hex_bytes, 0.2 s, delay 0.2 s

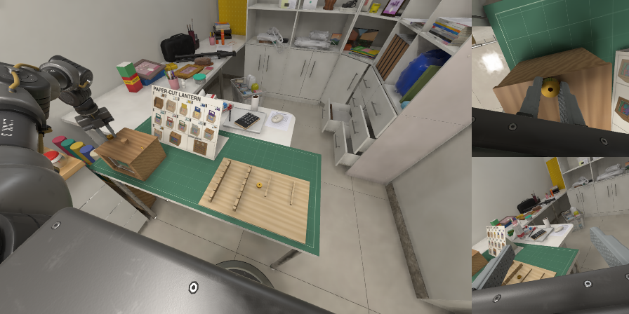R 530 260 131, -27 7 96, 96 15 26, 110. L -578 484 542, 0 100 0, 73 0 69, 24. Base. Head 18 49. Camera 644, 0 76 65, 100 0 0

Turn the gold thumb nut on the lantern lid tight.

80080080080080080000080580A8028027FAD39FFF800800800800800
